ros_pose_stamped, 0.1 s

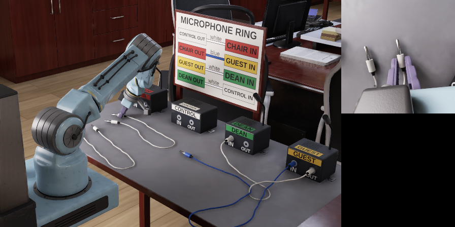R 577 348 16, -22 41 -88, 88 47 0, 14. Base. Camera -639 -1116 814, 66 64 -39, 70 -71 1
pose: {position: {x: 0.5768, y: 0.3485, z: 0.0159}, orientation: {x: -0.500, y: -0.832, z: -0.123, w: 0.206}}
gripper: {position: 0.0140}
base: {forward: 0.0000, left: 0.0000, turn_left: 0.000}

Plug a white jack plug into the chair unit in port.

pose: {position: {x: 0.5775, y: 0.3484, z: 0.0158}, orientation: {x: -0.499, y: -0.833, z: -0.123, w: 0.205}}
gripper: {position: 0.0005}
